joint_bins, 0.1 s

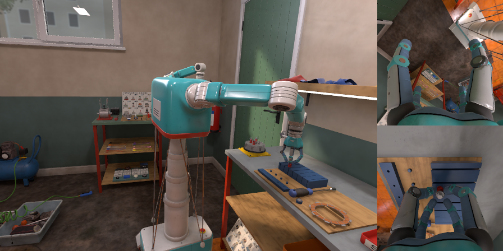R joints 73 75 -91 94 -86 65 -94, 463 -414 82, 0 0 -100, 60 -80 0, 24, tips 0 -19 123, 19 0 123, 0 18 123, -19 0 123. L joints 53 93 -20 129 -65 106 -34, 299 363 330, 0 0 -100, 0 -100 0, 126, tips 0 73 123, 73 0 123, 0 -73 123, -73 0 123. Torso joints 468. Base. Camera -366 -1096 482, 36 90 -24, 93 -36 3

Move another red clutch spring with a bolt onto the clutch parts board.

131 128 130 131 129 132 132 47 128 128 128 128 128 128 128 128 128 128 128 128 128 128 128 128 128 128 128 255 128 128 128 128 128 128 128 128 128 128 128 128 128 128 128 128
